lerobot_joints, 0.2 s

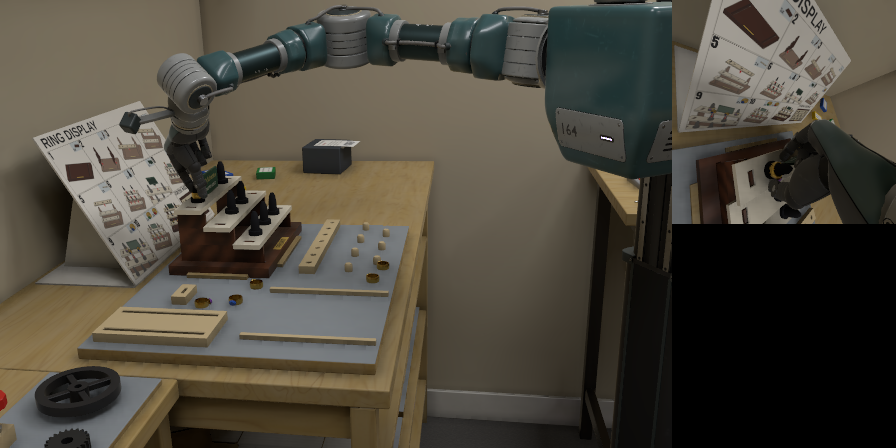R joints 98 53 -107 75 -116 100 -86, 568 -442 158, -27 -3 -96, 20 -98 -2, 17, tips 15 24 125, 16 68 126, 6 44 70, -10 41 62, -22 40 56. Torso joints 739. Base. Camera 782 802 478, -34 -89 -30, -93 37 -4
{"j1.pos": 97.9, "j2.pos": 53.0, "j3.pos": -107.1, "j4.pos": 74.9, "j5.pos": -116.3, "j6.pos": 100.1, "j7.pos": -86.3, "grip.pos": 18, "thumb_x.pos": 15.3, "thumb_y.pos": 24.0, "thumb_z.pos": 124.8, "index_x.pos": 15.6, "index_y.pos": 68.3, "index_z.pos": 125.9, "middle_x.pos": 6.1, "middle_y.pos": 44.0, "middle_z.pos": 70.0, "ring_x.pos": -9.9, "ring_y.pos": 41.0, "ring_z.pos": 62.0, "little_x.pos": -21.5, "little_y.pos": 40.2, "little_z.pos": 56.2, "t1.pos": 739.0, "forward.pos": 0.0, "left.pos": 0.0, "turn_left.pos": 0.0}

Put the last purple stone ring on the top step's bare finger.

{"j1.pos": 97.9, "j2.pos": 53.0, "j3.pos": -107.1, "j4.pos": 74.9, "j5.pos": -116.3, "j6.pos": 100.1, "j7.pos": -86.3, "grip.pos": 18, "thumb_x.pos": 15.4, "thumb_y.pos": 23.8, "thumb_z.pos": 124.0, "index_x.pos": 15.5, "index_y.pos": 69.5, "index_z.pos": 125.1, "middle_x.pos": 6.1, "middle_y.pos": 43.0, "middle_z.pos": 72.1, "ring_x.pos": -9.9, "ring_y.pos": 40.0, "ring_z.pos": 64.1, "little_x.pos": -21.4, "little_y.pos": 39.3, "little_z.pos": 58.4, "t1.pos": 739.0, "forward.pos": 0.0, "left.pos": 0.1, "turn_left.pos": 0.0}
